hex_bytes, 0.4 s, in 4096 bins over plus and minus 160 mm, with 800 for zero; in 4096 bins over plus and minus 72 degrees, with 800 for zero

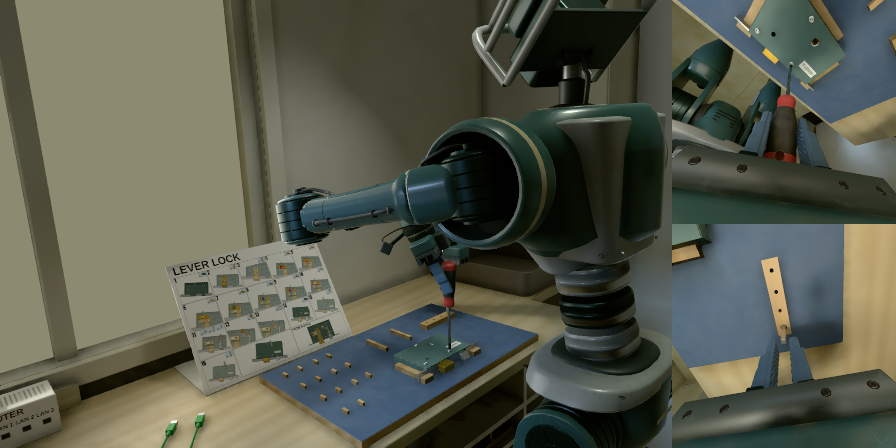R 275 443 1289, 0 100 0, -67 0 74, 16. L 221 352 1035, 40 91 -14, 34 0 94, 33. Base. Camera 550, -1 19 98, 100 7 0

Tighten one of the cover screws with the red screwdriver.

800800800800800800DBC8277FB84D87F80590CFFF800800800
